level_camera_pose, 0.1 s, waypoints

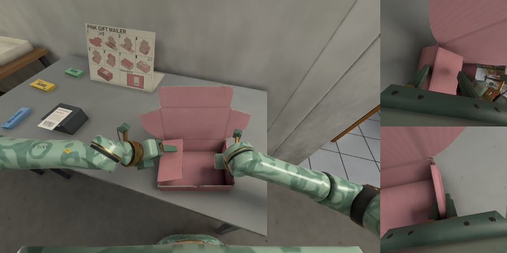R 138 547 256, 4 92 40, 100 -5 2, 11. L -86 470 254, 52 74 42, 81 -58 2, 69. Base. Head 0 52. Camera 1357, 0 79 62, 100 0 0
R535637314504592540600495502011 L478618313552574542581442502069 B500500500 E500500

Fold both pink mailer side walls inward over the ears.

R535638314508591540600491502000 L479622313533585541593463502066 B500500501 E498500
